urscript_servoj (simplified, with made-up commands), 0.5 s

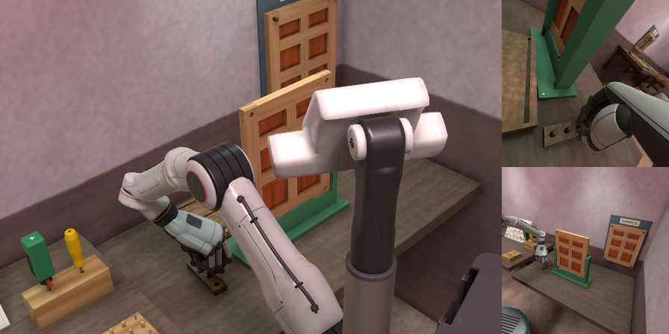R joints 17 47 81 -56 97 115, 562 -276 54, 0 -1 -100, -87 -50 0, 14, tips 21 49 176, 34 84 178, 9 84 178, -14 57 94, -30 56 85. Torso joints 430. Base. Camera -240 603 1133, 49 -67 -55, -83 -56 -5
servoj([0.3034, 0.8163, 1.4075, -0.9805, 1.6894, 2.0028])
rq_move(229)
set_thumb([0.021, 0.049, 0.176])
set_index([0.034, 0.084, 0.178])
set_middle([0.009, 0.084, 0.178])
set_ring([-0.014, 0.057, 0.094])
set_little([-0.030, 0.056, 0.085])
set_torso([0.430])
set_base([0.000, 0.000, 0.0000])

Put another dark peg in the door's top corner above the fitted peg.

servoj([0.3028, 0.8230, 1.4104, -0.9745, 1.6759, 2.0144])
rq_move(243)
set_thumb([0.021, 0.053, 0.176])
set_index([0.034, 0.080, 0.178])
set_middle([0.009, 0.080, 0.178])
set_base([0.000, 0.000, 0.0003])
